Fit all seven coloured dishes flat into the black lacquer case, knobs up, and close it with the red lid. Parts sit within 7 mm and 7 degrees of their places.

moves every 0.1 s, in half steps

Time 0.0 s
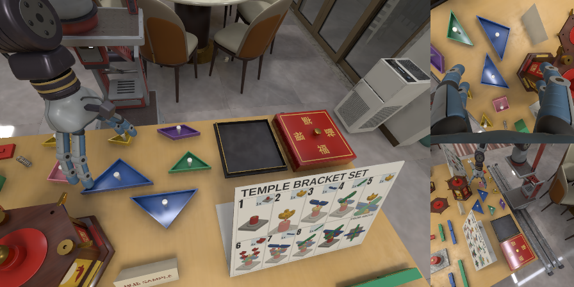C557 R448600303520595478468484406126t518426647i518574647m482574647r482426647e417460363

hold
R499494502
R497482508e498484512
R498464510e494472521
R498448510e493464531
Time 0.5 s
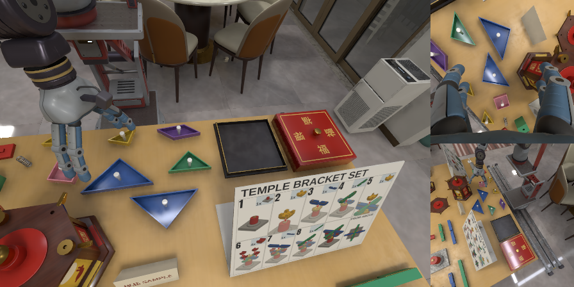C557 R448596305520595478468485406126t518426647i518574647m482574647r482426647e416456365

R499450502e492468529
R500456500e493472525
R501458498e494476521
R503466491e498484518
R502478488e499494508
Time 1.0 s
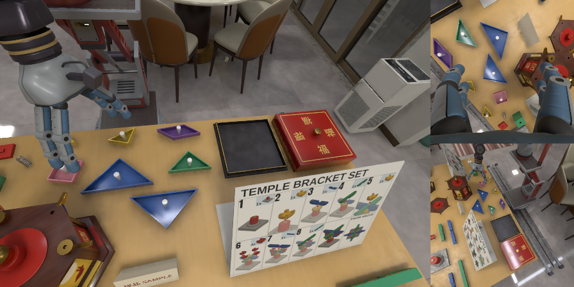C557 R448585304520596478468485406126t518426647i518574647m482574647r482426647e414450371

R503492491
hold
hold
hold
hold
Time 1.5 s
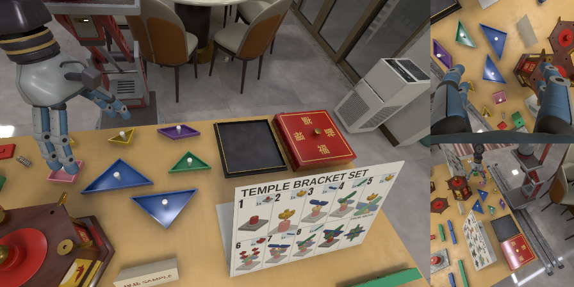C557 R449584303520595478468485406126t518426647i518574647m482574647r482426647e414450371

R515500516499502502500t500502500i500498500m500498500r500502500
R531502531496504501500t500506500i500494500m500494500r500506500
R548516532490510498500t500509500i500491500m500491500r500509500
R551534518482516496500t500510500i500490500m500490500r500510500
R553552500478520490500t500509500i500490500m500490500r500510500
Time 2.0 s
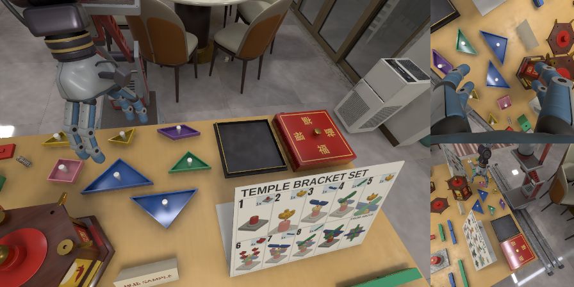C557 R458589308519593468461477411109t518437647i518563647m482563647r482437647e421450374

R550560484477518481500t500507500i500490500m500490500r500510500
R543566471477518475500t500506500i500489500m500489500r500511500
R545566470481516472500t500505500i500489500m500489500r500511500
R542564473484512467500t500506500i500489500m500489500r500511500
R544562480490508464500t500507500i500489500m500489500r500511500
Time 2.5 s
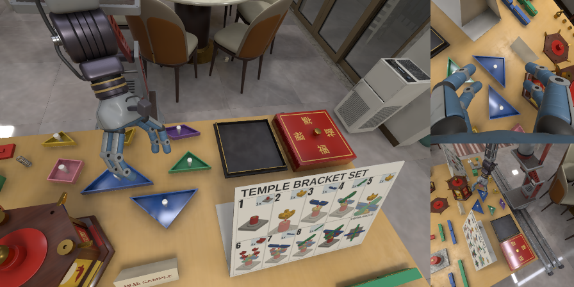C557 R469605301533580451443475421083t518447647i518546647m482546647r482454647e430465364

R541562487495506462500t500508500i500489500m500489500r500511500
R539564491497504461500t500508500i500489500m500489500r500511500
R531568490502504460500t500509500i500489500m500489500r500511500
R525574490504502461500t500509500i500494500m500494500r500506500
R514568484505502470500t500509500i500495500m500495500r500505500
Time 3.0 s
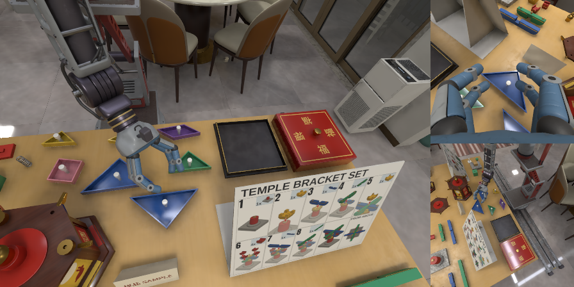C557 R479621298556566449436495424055t518461647i518532647m482532647r482468647e434485352

R502558482503500480500t500509500i500495500m500495500r500505500
R497536484t500505500
Rt500506500
Rt500505499i500494499m500494499r500506499
Rt500501500i500499500m500499500r500501500
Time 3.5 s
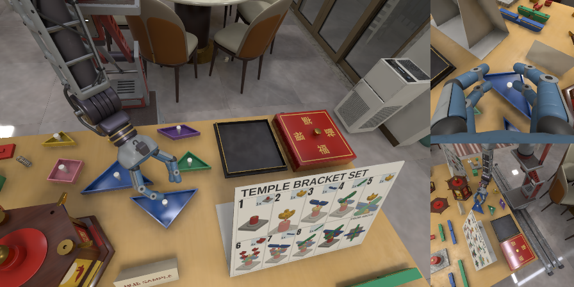C557 R479627296559563450435500424041t518470647i518527647m482527647r482473647e432496347

Rt500503500i500499500m500499500r500501500
R500500500t500504499i500495499m500495499r500505499
Rt500501500i500500499m500500499r500500499
Rt500501500i500501500m500501500r500499500
hold
Rt500501500
hold
R499504497t500502500i500498500m500498500r500502500
R499516491t500501500
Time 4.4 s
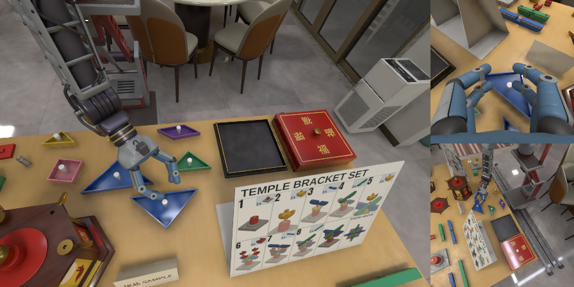C557 R479628295559563450435500424035t518474647i518526647m482526647r482474647e432496347

R498530487t500505499i500493498m500493498r500507498
R499544480t500502500i500498500m500498500r500502500
R497550480i500498500m500498500r500502500
R499552480t500504499i500495499m500495499r500505499
R500548483t500501500i500500501m500500501r500500501
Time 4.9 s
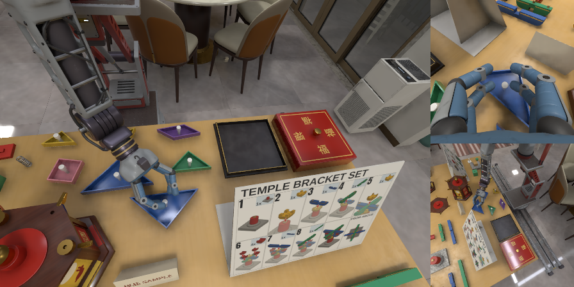C557 R478638291559563450436500424027t518478646i518521646m482521646r482479646e432506343

R500542487
R500532494i500503501m500503501r500497501
R501522498
R503514499
hold
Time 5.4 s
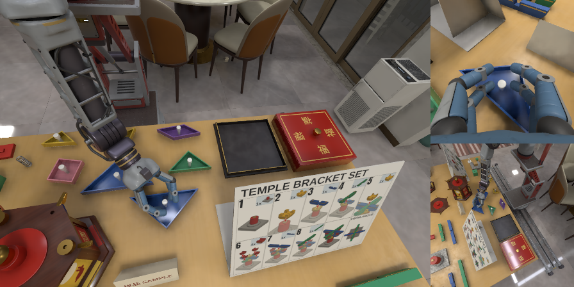C557 R478645289559563450435500424028t518478646i518522647m482522647r482478647e432514342

hold
Ri500499500m500499500r500501500
Rt500503500i500495500m500495500r500505500
Rt500504500
Rt500504500i500495500m500495500r500505500
Rt500504501i500495500m500495500r500505500
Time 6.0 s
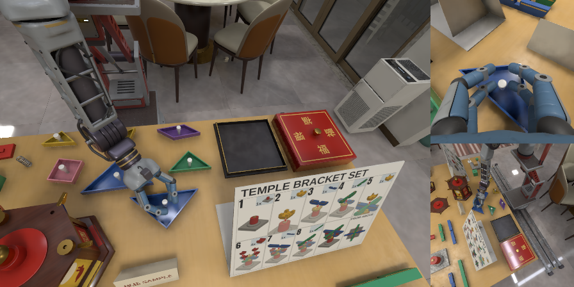C557 R479646289559563450435500424020t518482646i518518647m482518647r482482647e432514342

Rt500504501i500495500m500495500r500505500
Rt500505500i500494500m500494500r500506500
Rt500506500i500494500m500494500r500506500
Rt500506500i500494500m500494500r500506500
Rt500506500i500494500m500499500r500501500
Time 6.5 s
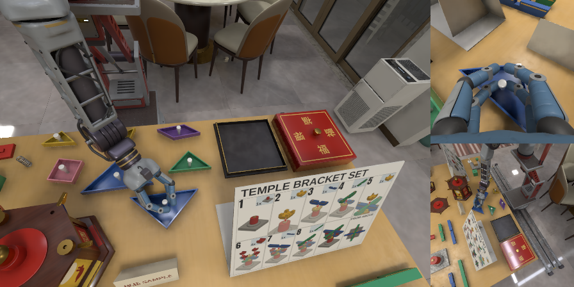C557 R479646289559563450435500424004t518490647i518510647m482512648r482488648e432514342

Rt500506500i500494500m500500499r500500499
Rt500502498i500496498m500493497r500507497
Rt500503497i500494496m500489496r500511496
Rt500502498i500496497m500491497r500509497
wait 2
R500490500
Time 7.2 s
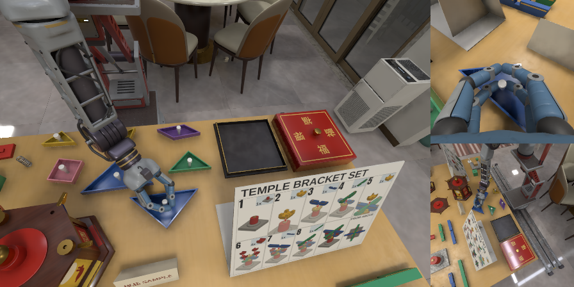C557 R479646289559563450435500424000t518493646i518506646m482511647r482489647e432514342

R500480500i500497499
R500464500
R501452503
R504436506
R512432513
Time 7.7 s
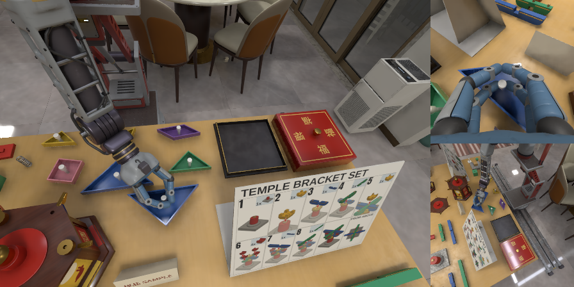C557 R479636290559563450435500424000t518493646i518506646m482511647r482489647e432505344

R522436523
R532450535
R542466549
R551480559
R561490571
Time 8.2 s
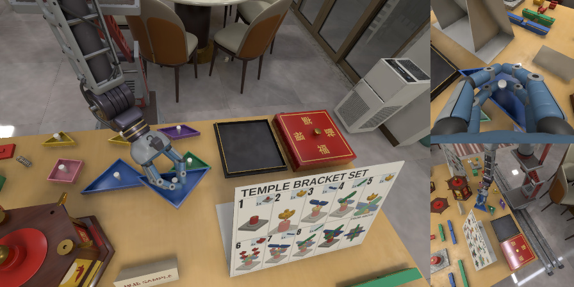C557 R487625299559563450435500424000t518493646i518506646m482511647r482489647e439494351

R568498578
R572500584
R574500584
R576498585
R574498584
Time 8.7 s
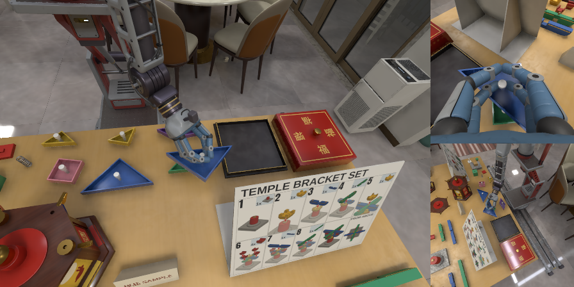C557 R505625320559563450435500424000t518493646i518506646m482511647r482489647e456492365

R574498584
R574500584
R574500584
R573500586
R573498586
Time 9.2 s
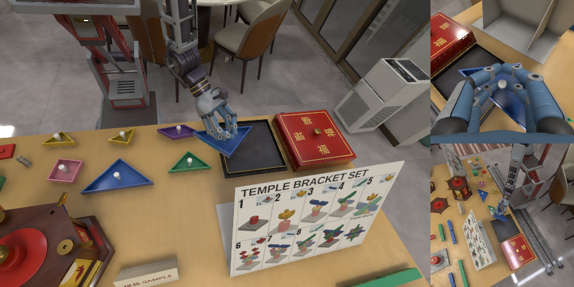C557 R524625341559563450435500424000t518493646i518506646m482511647r482489647e471493383

R572498584
R568500578
R561502571
R552510561
R544520550
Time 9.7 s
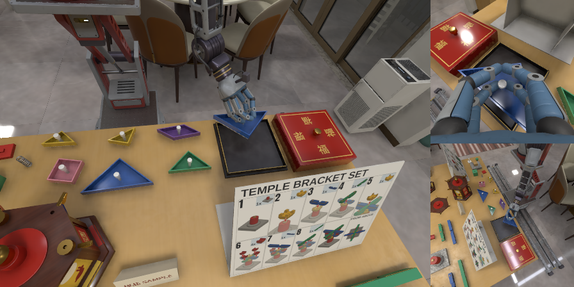C557 R540626360559563449435500424000t518493646i518506646m482511647r482489647e481494401

R531538537
R523548525
R512550515
R506542506
R501524503
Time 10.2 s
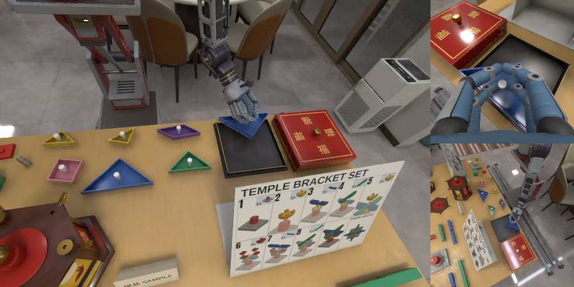C557 R545635366559563450435500424000t518493646i518506646m482511647r482489647e486505405

hold
hold
hold
hold
hold
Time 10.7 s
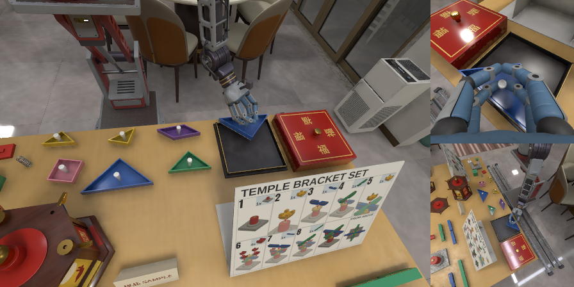C557 R546638366559563450435500424000t518493646i518506646m482511647r482489647e486506405

hold
R500500500
hold
R500502500
R501506498502502501500
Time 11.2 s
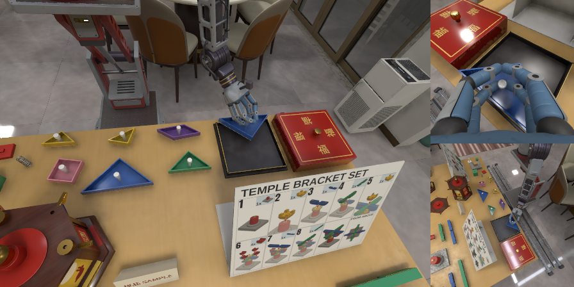C557 R546638366559563450435500424000t518493646i518506646m482511647r482489647e486506405

R501510498
R501510498
R499510497
R501510498
R500510500
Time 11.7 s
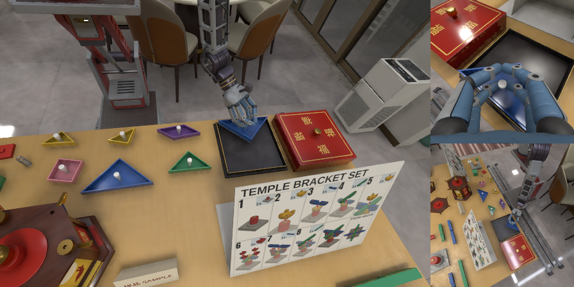C557 R546641365559563450435500424000t518493646i518506646m482511647r482489647e487509405

R499510502
R499510502
R500512500
R500510500
R500508500
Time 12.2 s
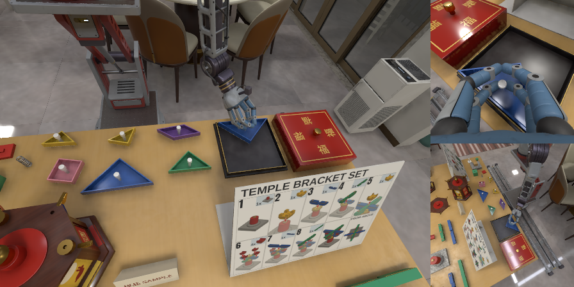C557 R546643365559563450435500424000t518493646i518506646m482511647r482489647e487512405

R500504500
R500502500
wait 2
Rt500501500i500498499m500494498r500506498
Rt500495500i500504500m500500499r500500499
Rt500490500i500511500m500506499r500494499
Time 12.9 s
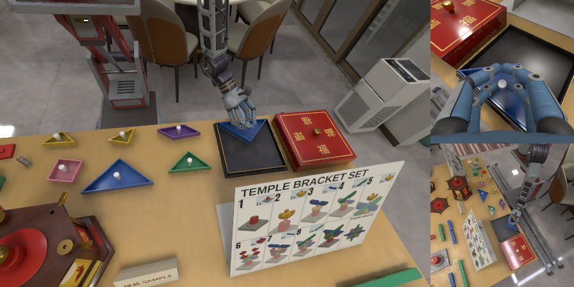C557 R546644365559563450435500424001t518490646i518508646m482512647r482488647e487512405

Rt500489500i500513500m500508499r500492499
Ri500510501m500508500r500492500
Rm500505500r500495500
Rm500502500r500498500
hold
R500488500
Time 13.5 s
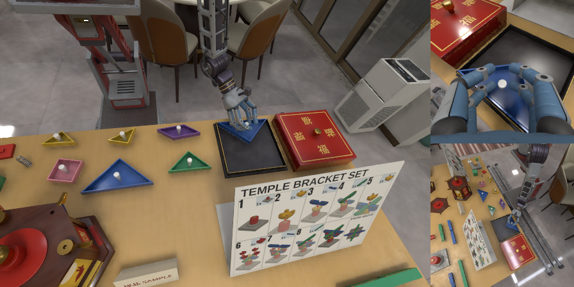C557 R546644365559563450435500424022t518481646i518519647m482520646r482480646e487512405

R500464500
R494438498500502500500t500496500i500504500m500504500r500496500
R484424492500508500500t500493500i500507500m500506500r500494500
R466428481500512500500
R444448471500514500500
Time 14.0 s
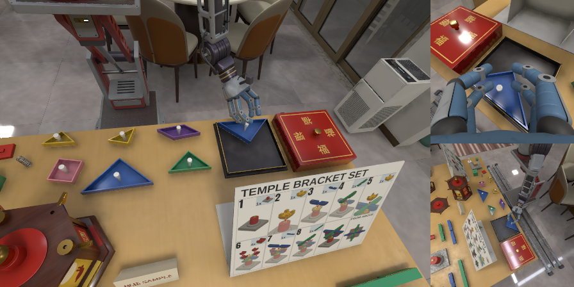C557 R542630364557563447432500427033t518475646i518525647m482525646r482475646e484499405

R421474461500518500500
R406492453500520500500
R400498449500522500500
R398500446500522500500
R398500448500524500500
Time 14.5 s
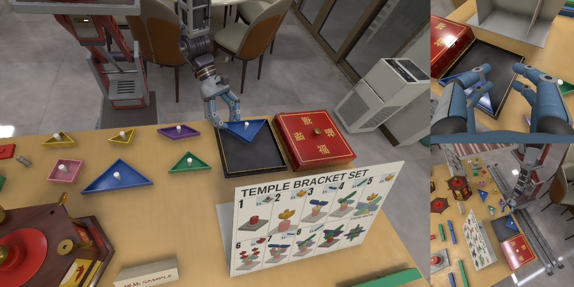C557 R522626353548563440422501438036t518474646i518526647m482526646r482474646e478493396

R398502448499524502500
R398500448499524502500
R398500446500526500500
R396500445500526500500
R398502448500526500500
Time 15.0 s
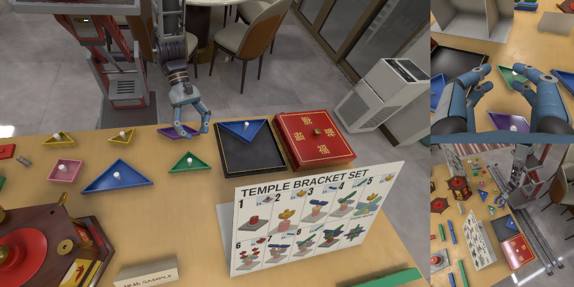C557 R493626338533564430409501458036t518474646i518526647m482526646r482474646e471492384

R398502448499524502500
R398500448499524502500
R396500447500524500500
R398500446500524500500
R398502448500524500500
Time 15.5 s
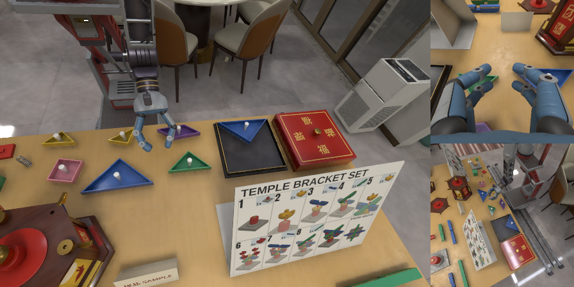C557 R467627325518564425403501477036t518474646i518526647m482526646r482474646e460492369

R398502448499524502500
R401510449499522502500
R409526452500518500500
R425538460500516500500
R444542471500512500500
